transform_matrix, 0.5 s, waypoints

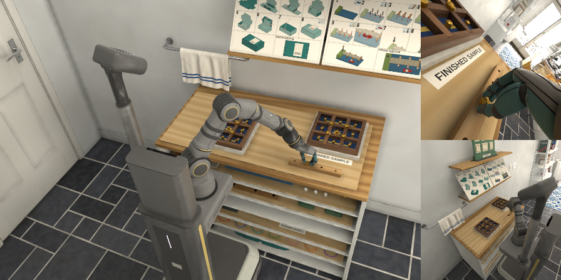R 368 -381 45, 0 -4 -100, 1 -100 4, 14, tips 12 23 105, 18 50 106, 3 51 106. Base. Camera -837 -626 1341, 63 38 -68, 43 -90 -11
matrix: 1.000 0.006 0.002 0.368 0.006 -0.999 -0.043 -0.381 0.001 0.043 -0.999 0.045; gripper: 0.014; thumb: 0.012 0.023 0.105; index: 0.018 0.050 0.106; middle: 0.003 0.051 0.106
base: 0.000 0.000 0.000

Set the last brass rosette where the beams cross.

matrix: 1.000 0.006 -0.001 0.367 0.006 -0.999 -0.045 -0.381 -0.001 0.045 -0.999 0.059; gripper: 0.000; thumb: 0.013 0.032 0.104; index: 0.017 0.045 0.104; middle: 0.004 0.047 0.104
